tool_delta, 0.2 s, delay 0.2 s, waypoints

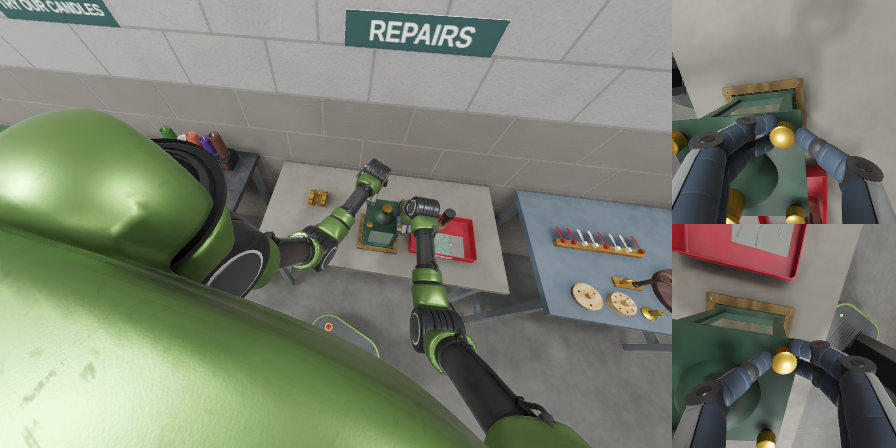R 264 818 425, 1 100 -8, 12 -8 -99, 17, tips 0 -20 145, 12 14 145, -12 16 146. L 160 817 570, -3 100 -7, 37 7 92, 17, tips 0 19 145, 12 -15 145, -12 -16 146. Base. Camera 1018, 0 88 48, 100 0 0

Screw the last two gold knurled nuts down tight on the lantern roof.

R498501498500503456506t500497500i500504500m500504500 L500500499500497465505t500502500i500497500m500497500 B500501500
